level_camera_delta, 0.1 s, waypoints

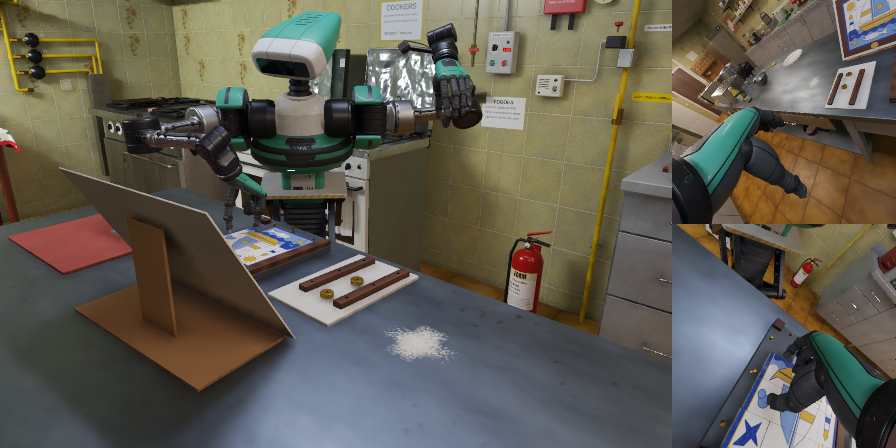R -231 410 1167, -11 99 -10, 70 15 70, 42, tips 14 7 124, 15 86 126, 6 43 74, -10 40 66, -21 39 59. L 264 161 1255, 1 99 -16, -3 16 99, 96, tips 15 12 123, 21 -106 124, 4 -106 125, -13 -107 122, -28 -104 102. Base. Camera 468, 0 34 94, 100 1 0

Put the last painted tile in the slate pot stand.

R425477513502537496501t500499500i500501500m501500500r500500500l500500500 L501499500502499500500 B500500500
